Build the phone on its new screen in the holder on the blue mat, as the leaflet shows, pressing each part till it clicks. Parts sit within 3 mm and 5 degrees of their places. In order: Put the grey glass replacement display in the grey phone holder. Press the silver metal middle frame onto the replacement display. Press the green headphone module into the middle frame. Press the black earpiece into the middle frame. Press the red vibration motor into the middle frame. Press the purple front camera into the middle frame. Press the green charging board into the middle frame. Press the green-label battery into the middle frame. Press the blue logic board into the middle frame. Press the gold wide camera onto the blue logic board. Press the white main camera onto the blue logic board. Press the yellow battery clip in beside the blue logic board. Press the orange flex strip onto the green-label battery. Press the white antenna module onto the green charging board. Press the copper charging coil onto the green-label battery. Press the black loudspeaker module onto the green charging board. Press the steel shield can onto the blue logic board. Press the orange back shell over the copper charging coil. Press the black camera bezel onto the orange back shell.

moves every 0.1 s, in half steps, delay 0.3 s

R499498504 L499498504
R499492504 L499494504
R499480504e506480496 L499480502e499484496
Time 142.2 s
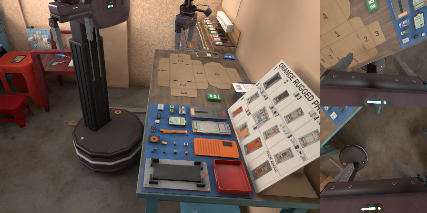C537 R437575430500600500446500416110e370495467 L533596495500600500446500416110e529514569

R499464502e504462495 L499464502e499466496
R499452504e506454496 L499452504e498456495
R499448504e506454500 L498448506e497456497
R499450504e506456500 L499450504e497458497
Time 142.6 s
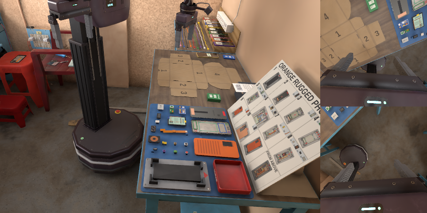C537 R437572430500600500446500416110e370493467 L533593495500600500446500416110e528512569

R499456504e506460496 L499458502e498462495
R499464502e505462493 L499466502e500464494
R499478502e503468491 L499478504e502472494
L499492504
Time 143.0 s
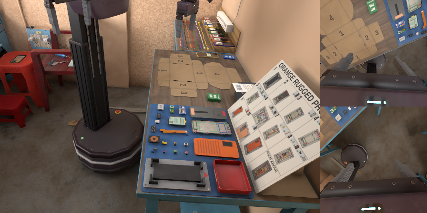C537 R436561430500600500446500416110e370483467 L533582495500600500446500416110e528502569

hold
hold
hold
hold
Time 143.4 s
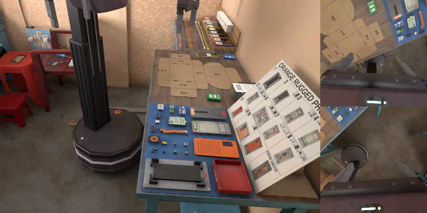C537 R436558429500600500446500416110e370477466 L533578495500600500446500416110e529496569

B500498502
B500493510
B501486522
B502477534
B503470544
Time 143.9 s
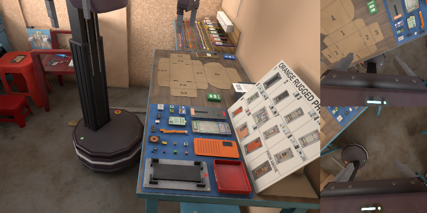C537 R437557429500600500446500416110e370477466 L533578495500600500446500416110e528496569

B504463553
R498500499 B505458561
B506454568
B506452572
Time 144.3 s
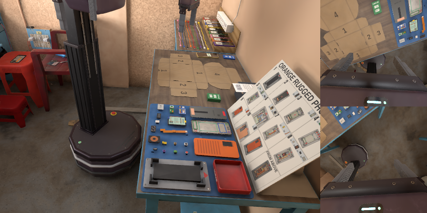C537 R445557424500600500454500411110e376477453 L535578499500600500454500411110e523496571

B506450574
B506449575
B507450574
B506453571
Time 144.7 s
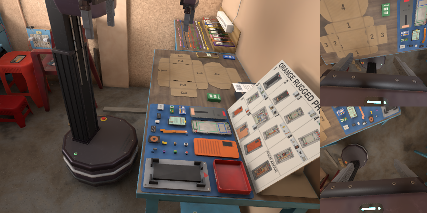C537 R465558412500600500473500404110e391477427 L537578503500600500474500404110e511496572

B506456566
B505461558
B504466550
B502473540
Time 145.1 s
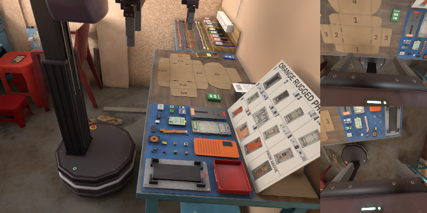C537 R489558404500600500496500400110e414477403 L538578510500600500496500400110e497496572

B501480529
B501488517
B500496507
hold
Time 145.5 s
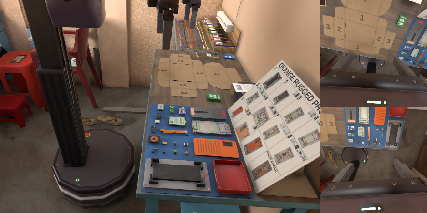C537 R507558403500600500512500401110e432477389 L539578515500600500512500401110e488496569

hold
hold
hold
hold
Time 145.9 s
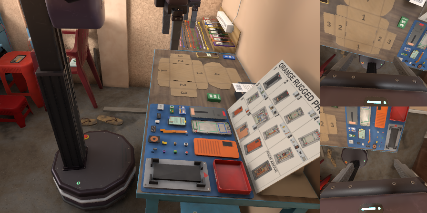C537 R510557403500600500515500401110e436477387 L538578516500600500515500401110e486496569

R498500499
R499502497501502498500
R502508488504508495500 L496498505
R506516477506512494500e499530472
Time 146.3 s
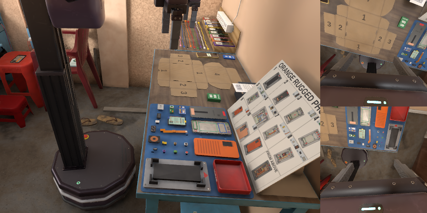C537 R510558403500600500515500401110e436477387 L538578516500600500515500401110e486496568

R510528467509516493500e501544462
R512544462509518493500e500554458
R512556460509520493500e504566455
R514570467510522495500e508574454
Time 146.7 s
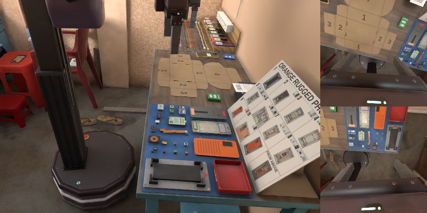C537 R511560400503600503510503401110e435481383 L538578517500600500515500401110e486496569

R515582476511520498500e516584455
R515596486509518499500e525592460
R516604502506514502500e536598466
R515608516502508505500e547600475
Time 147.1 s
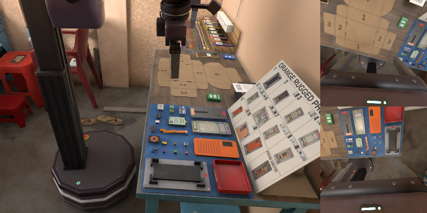C537 R515573391508599511495511401110e435495374 L538578516500600500515500401110e486496569

R517606529500504506500e556592486
R520600539497500508500e565582496
R518590545494496506500e568572505
R517578547490492505500e564564510
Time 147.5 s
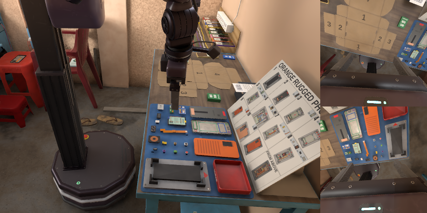C537 R519596391508598515484516403110e442516366 L538578516500600500515500401110e486496569

R516566544488490504500e565554515
R516552540487488502500e562538518
R518536534487488500500
R512526526489492500500
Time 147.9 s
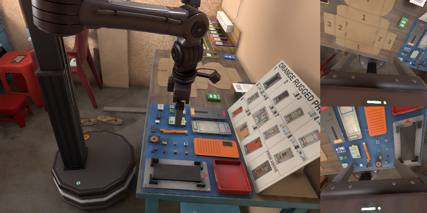C537 R524617400502599511486512402110e455531367 L538578517500600500515500401110e486496569

R505520517491494501500
R503510510
R499502504498498499500
R497498501
